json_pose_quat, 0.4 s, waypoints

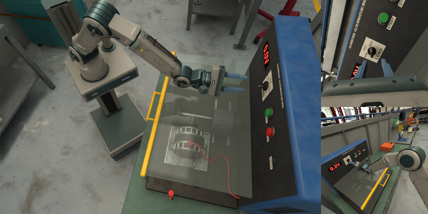R 684 426 1204, 69 72 0, 36 -34 -87, 40. Camera 906 -53 1795, -45 25 -86, 54 84 -4
{"arm": {"position": [0.684, 0.426, 1.204], "rotation": [0.567, -0.701, 0.086, -0.424], "gripper": 0.040}}

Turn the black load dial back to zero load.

{"arm": {"position": [0.731, 0.462, 1.221], "rotation": [0.562, -0.699, 0.096, -0.431]}}
